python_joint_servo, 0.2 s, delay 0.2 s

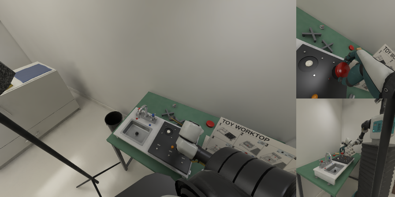R joints -35 39 134 -6 -96 96, 236 -415 948, 0 1 -100, 29 -96 -1, 49, tips 15 11 124, 24 75 125, 7 75 125, -11 42 56, -22 42 51. Torso joints 463. Base. Head -30 44. Camera 67 -48 1569, 62 -36 -70, -50 -87 0
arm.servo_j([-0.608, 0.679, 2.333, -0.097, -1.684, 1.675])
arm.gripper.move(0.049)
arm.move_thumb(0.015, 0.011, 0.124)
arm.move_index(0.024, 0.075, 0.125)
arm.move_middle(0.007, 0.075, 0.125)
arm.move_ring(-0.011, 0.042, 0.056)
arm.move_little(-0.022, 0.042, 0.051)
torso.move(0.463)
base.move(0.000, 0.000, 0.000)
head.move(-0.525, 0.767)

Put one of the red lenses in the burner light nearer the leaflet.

arm.servo_j([-0.603, 0.683, 2.326, -0.090, -1.679, 1.676])
arm.gripper.move(0.034)
arm.move_thumb(0.016, 0.032, 0.121)
arm.move_index(0.023, 0.064, 0.123)
arm.move_middle(0.006, 0.065, 0.123)
base.move(-0.001, 0.000, -0.002)
head.move(-0.523, 0.767)
